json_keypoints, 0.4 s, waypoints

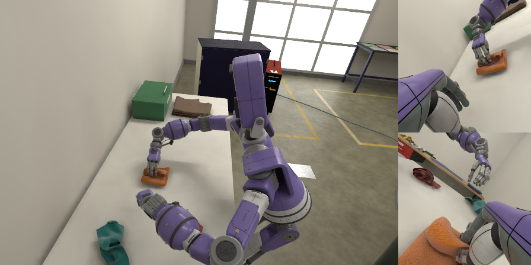R 530 -146 38, 0 39 -92, 1 92 39, 4, tips 14 34 125, 23 54 127, 4 53 128, -13 50 122. L 495 170 133, 11 -18 -98, -49 85 -21, 36, tips 15 -21 124, 21 -72 125, 4 -73 126, -13 -73 121. Base. Camera 318 872 991, -1 -84 -54, -99 -5 9
{"right": {"points": [530.0, -192.7, 148.8, 530.2, -157.6, 33.4, 530.6, -135.1, 42.8], "thumb": [14.4, 34.2, 124.6], "index": [22.6, 53.9, 126.7], "middle": [3.5, 53.2, 127.9], "ring": [-13.2, 50.0, 122.2]}, "left": {"points": [481.8, 190.9, 250.1, 480.9, 193.5, 126.9, 508.5, 146.0, 138.5], "thumb": [14.7, -21.4, 124.3], "index": [20.8, -72.3, 125.3], "middle": [4.4, -72.9, 125.6], "ring": [-12.6, -73.0, 121.5]}, "base": [0.0, 0.0, 0.000]}

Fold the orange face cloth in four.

{"right": {"points": [529.5, -191.6, 150.8, 529.5, -181.8, 25.8, 531.1, -113.6, 52.5], "thumb": [15.6, 11.4, 123.8], "index": [20.7, 82.0, 124.2], "middle": [4.5, 80.0, 124.7], "ring": [-11.9, 75.0, 121.3]}, "left": {"points": [482.0, 190.9, 250.1, 481.0, 193.5, 126.9, 508.7, 145.9, 138.5], "thumb": [14.9, -21.7, 124.3], "index": [20.8, -72.2, 125.3], "ring": [-12.5, -73.0, 121.4]}, "base": [-0.1, -0.1, 0.000]}
